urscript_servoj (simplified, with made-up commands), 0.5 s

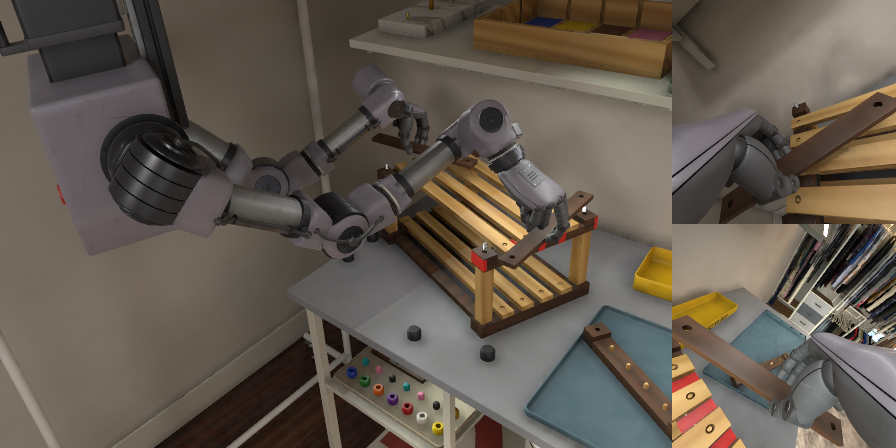R joints 47 -12 63 -45 -95 67, 661 -265 268, 6 -1 -100, 36 -93 3, 26, tips 15 26 124, 22 67 125, 5 67 125, -12 43 55, -28 40 51. L joints 38 -15 79 -31 -80 26, 665 200 251, 6 1 -100, -90 -42 -6, 26, tips 15 -26 124, 22 -67 125, 5 -67 125, -12 -43 55, -28 -40 51. Torso joints 689. Base. Camera -5 -1007 924, 29 79 -54, 91 -41 -11
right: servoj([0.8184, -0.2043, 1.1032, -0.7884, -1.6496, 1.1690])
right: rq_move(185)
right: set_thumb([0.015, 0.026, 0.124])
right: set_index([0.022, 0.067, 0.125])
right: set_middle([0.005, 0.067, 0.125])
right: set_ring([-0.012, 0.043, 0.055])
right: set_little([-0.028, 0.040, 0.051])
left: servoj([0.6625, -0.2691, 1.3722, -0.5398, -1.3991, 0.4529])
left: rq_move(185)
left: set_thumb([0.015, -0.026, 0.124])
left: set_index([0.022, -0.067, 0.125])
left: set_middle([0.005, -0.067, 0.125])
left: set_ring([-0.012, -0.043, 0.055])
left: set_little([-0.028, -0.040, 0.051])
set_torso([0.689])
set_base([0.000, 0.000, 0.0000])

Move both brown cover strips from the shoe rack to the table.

right: servoj([0.8216, -0.2036, 1.1003, -0.7870, -1.6473, 1.1709])
right: rq_move(224)
right: set_thumb([0.018, 0.051, 0.116])
right: set_index([0.021, 0.054, 0.122])
right: set_middle([0.005, 0.055, 0.121])
right: set_ring([-0.012, 0.043, 0.056])
left: servoj([0.6657, -0.2685, 1.3690, -0.5398, -1.3966, 0.4547])
left: rq_move(225)
left: set_thumb([0.018, -0.051, 0.116])
left: set_index([0.021, -0.054, 0.121])
left: set_middle([0.005, -0.055, 0.121])
left: set_little([-0.028, -0.041, 0.051])
set_base([-0.114, -0.036, 0.0014])
